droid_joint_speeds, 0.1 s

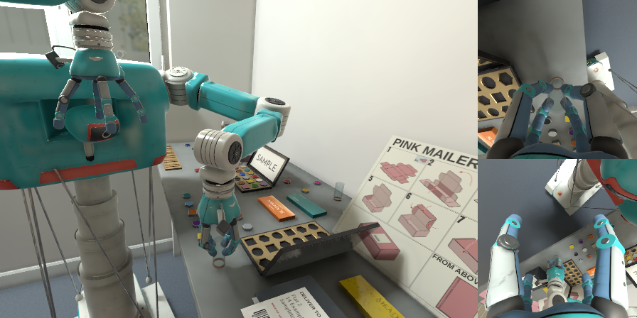R joints 111 26 -63 105 112 -96 16, 289 26 306, 0 0 -100, 0 100 0, 126, tips 0 -73 123, 72 0 123, 0 72 123, -72 0 123. L joints 68 47 -67 101 -103 88 -4, 459 185 57, 1 1 -100, 34 -94 -1, 20, tips 0 16 122, 17 0 122, 0 -17 122, -16 0 122. Torso joints 387. Base. Camera 827 -34 402, -77 55 -33, 57 82 4

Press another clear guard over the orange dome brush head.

[0.00, 0.00, 0.00, 0.00, 0.00, 0.00, 0.00, 0.00, 0.000, 0.000, 0.000, 0.000, 0.000, 0.000, 0.000, 0.000, 0.000, 0.000, 0.000, 0.000, 0.18, 0.10, 0.13, 0.12, 0.22, 0.20, 0.05, 0.96, 0.000, 0.000, 0.000, 0.000, 0.000, 0.000, 0.000, 0.000, 0.000, 0.000, 0.000, 0.000, 0.000, 0.000, 0.000, 0.00]
